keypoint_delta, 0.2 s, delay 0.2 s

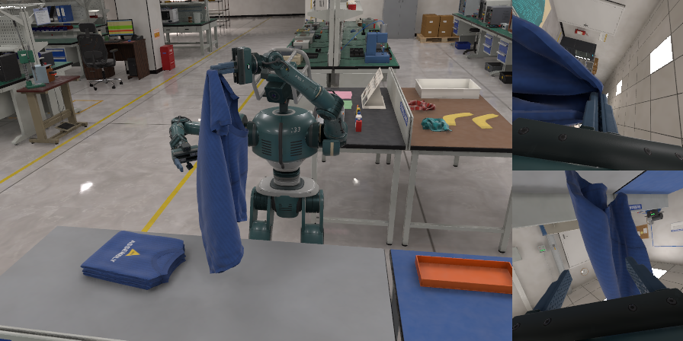R -272 667 1556, 41 14 -90, 91 0 41, 88. L -140 266 1372, -87 0 -49, 0 -100 0, 2. Base. Camera 1875, -2 41 91, 100 4 0

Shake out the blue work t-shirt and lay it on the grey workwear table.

R500500500 L500500500500504500500495500 B500500500
